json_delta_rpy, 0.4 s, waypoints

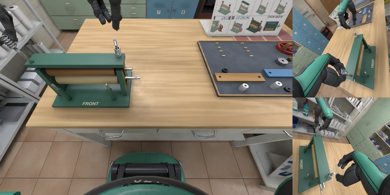R 460 84 253, 3 5 -100, 70 71 5, 22, tips 15 28 124, 24 65 125, 7 65 125, -10 40 66, -22 39 60. L 434 338 230, -4 -3 -100, -70 72 1, 6, tips 15 -34 124, 23 -59 126, 6 -50 123, -10 -43 56, -22 -42 51. Base. Head 0 46. Camera 180 0 379, 50 0 -86, 0 -100 0

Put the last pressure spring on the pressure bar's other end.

{"right": {"position": {"x": -0.1, "y": -0.1, "z": 0.1}, "thumb": {"thumb_x": 0.1, "thumb_y": -0.2, "thumb_z": 0.0}, "index": {"index_x": 0.0, "index_y": -0.4, "index_z": 0.2}, "middle": {"middle_x": 0.0, "middle_y": 0.1, "middle_z": 0.0}, "ring": {"ring_x": 0.0, "ring_y": 0.0, "ring_z": 0.2}, "little": {"little_x": 0.2, "little_y": 0.0, "little_z": 0.0}}, "left": {"position": {"x": -0.4, "y": -0.6, "z": -6.3}, "grip": 0.00, "thumb": {"thumb_x": 3.0, "thumb_y": -12.2, "thumb_z": -3.8}, "index": {"index_x": -1.8, "index_y": 12.3, "index_z": -4.5}, "middle": {"middle_x": 0.0, "middle_y": 0.5, "middle_z": -0.3}, "ring": {"ring_x": -0.1, "ring_y": -0.3, "ring_z": -0.1}, "little": {"little_x": 0.4, "little_y": 0.0, "little_z": 0.0}}}
